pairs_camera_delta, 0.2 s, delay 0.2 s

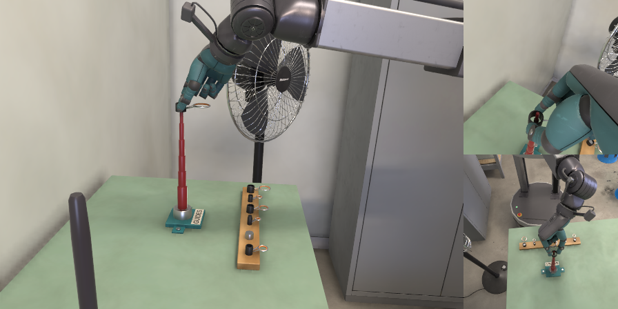R -96 -100 745, -52 83 21, -11 -31 95, 0, tips 15 32 122, 16 63 122, 7 32 70, -8 29 65, -16 31 56. Camera 404, 3 -95 -32

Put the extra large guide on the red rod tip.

position x=-3 y=+72 z=+25 rotation rx=+0.0 ry=+0.0 rz=+0.0 grip=+1 thumb thumb_x=+1 thumb_y=+15 thumb_z=-5 index index_x=+2 index_y=-13 index_z=-3 middle middle_x=+0 middle_y=+0 middle_z=+1 ring ring_x=+0 ring_y=+0 ring_z=-1 little little_x=+0 little_y=+0 little_z=+1
